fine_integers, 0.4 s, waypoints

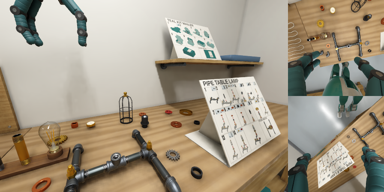R 461 -212 479, 0 0 -100, 0 100 0, 126, tips 0 -75 146, 12 74 147, -12 74 147. L 426 297 379, 1 0 -100, 39 -92 0, 87, tips 0 56 146, 12 -49 147, -12 -49 147. Base. Head 14 15. Camera 199 23 311, 94 24 -25, 25 -97 0
46132,-21193,47911,30,31393,20,12610,0,-7489,14559,1151,7363,14674,-1151,7364,14674,42586,29748,37879,30767,6296,84,8730,0,5577,14602,1151,-4863,14692,-1151,-4864,14692,0,0,0,2505,2544

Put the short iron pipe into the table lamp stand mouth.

46081,-21209,47997,28,31414,7,12610,0,-7487,14560,1151,7361,14675,-1152,7361,14675,39725,37068,31054,29089,11824,82,5696,0,4210,14603,1151,-2996,14692,-1152,-2997,14692,-10,10,1,2504,2544
